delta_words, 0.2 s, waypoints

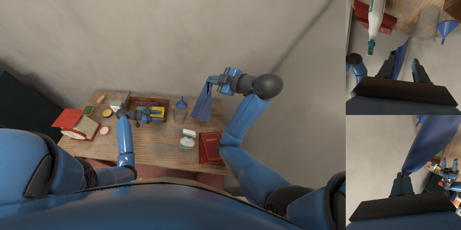R 176 346 426, -44 49 75, -31 70 -64, 5. L -82 628 411, 91 37 20, -22 3 97, 50. Base. Camera 885, 0 83 56, 100 0 0

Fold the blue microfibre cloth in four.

R left 29 up 1 near 9 ccw 5 tipleft 2 open 1 L left 2 down 1 near 3 tipaway 1 cw 4 tipright 1 B500500500
